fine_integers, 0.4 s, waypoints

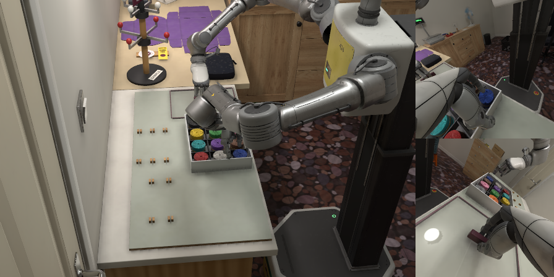R 529 -371 37, 0 1 -100, 1 100 1, 10, tips 16 36 134, 25 62 135, 7 62 135, -11 44 70. L 462 53 103, -25 24 -94, 55 83 7, 40, tips 12 -12 134, 16 -89 135, 7 -47 78, -11 -44 70. Base. Camera 699 1384 1217, -8 -78 -62, -99 10 0
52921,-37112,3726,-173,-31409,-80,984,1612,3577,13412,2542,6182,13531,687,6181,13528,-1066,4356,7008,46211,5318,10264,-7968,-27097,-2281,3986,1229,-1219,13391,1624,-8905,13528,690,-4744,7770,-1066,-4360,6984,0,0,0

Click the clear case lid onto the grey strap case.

52924,-37026,5287,-168,-31415,-64,0,1799,5413,12839,2394,5505,13316,594,5315,13160,-1065,4356,6580,49955,14099,12252,-2654,-30176,-1351,4005,1205,-1268,13392,1627,-8918,13528,689,-4759,7970,-1065,-4375,7047,-6,17,-5
